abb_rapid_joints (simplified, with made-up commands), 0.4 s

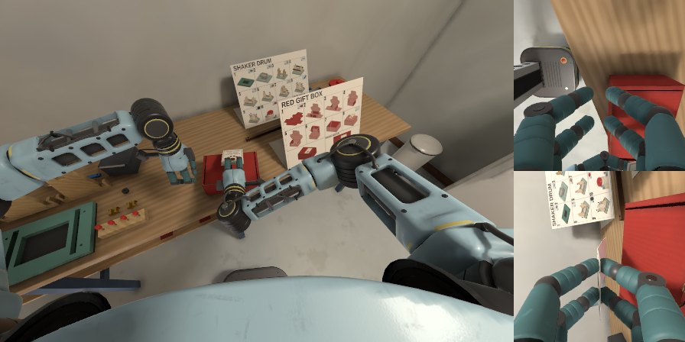R joints 72 6 -115 104 -5 -99 -66, 483 41 174, 96 1 -29, -29 0 -96, 0, tips 18 -6 130, 19 6 130, -19 6 130, -19 -6 130. L joints 80 53 -85 114 83 -90 -119, 429 188 192, -1 0 -100, 100 0 -1, 12, tips 19 14 131, 19 -14 131, -19 -13 131, -19 13 131. Torso joints 813. Base. Head -5 56. Camera 124 -4 651, 55 -5 -83, -9 -100 0
T_ROB_R: MoveAbsJ [71.7,6.3,-115.0,104.5,-4.6,-98.8,-66.0], v10, fine, tool0;
T_ROB_R: g_MoveTo 0.0;
T_ROB_R: Set_thumb [18.4,-6.1,130.4];
T_ROB_R: Set_index [18.6,5.7,130.2];
T_ROB_R: Set_middle [-18.6,5.6,130.3];
T_ROB_R: Set_ring [-18.6,-6.1,130.0];
T_ROB_L: MoveAbsJ [79.8,53.0,-85.3,113.9,83.3,-89.5,-119.1], v10, fine, tool0;
T_ROB_L: g_MoveTo 11.8;
T_ROB_L: Set_thumb [18.9,14.1,130.8];
T_ROB_L: Set_index [18.6,-13.9,131.2];
T_ROB_L: Set_middle [-18.6,-13.4,130.9];
T_ROB_L: Set_ring [-18.6,13.5,131.1];
Set_torso [812.9];
Set_base [0.0,0.0,0.0];
Set_head [-5.0,56.1];

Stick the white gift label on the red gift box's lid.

T_ROB_R: MoveAbsJ [67.9,6.5,-117.6,100.1,-5.8,-93.9,-63.8], v150, fine, tool0;
T_ROB_R: Set_thumb [18.4,1.4,126.8];
T_ROB_R: Set_index [18.6,-5.4,124.9];
T_ROB_R: Set_middle [-18.6,-5.2,124.9];
T_ROB_R: Set_ring [-18.6,6.2,124.1];
T_ROB_L: MoveAbsJ [79.8,32.1,-85.0,83.6,81.5,-88.4,-127.5], v400, fine, tool0;
T_ROB_L: g_MoveTo 11.7;
T_ROB_L: Set_thumb [18.9,14.1,131.2];
T_ROB_L: Set_index [18.6,-13.8,131.4];
T_ROB_L: Set_middle [-18.6,-13.7,131.1];
T_ROB_L: Set_ring [-18.6,13.8,131.2];
Set_base [-0.2,0.0,0.0];
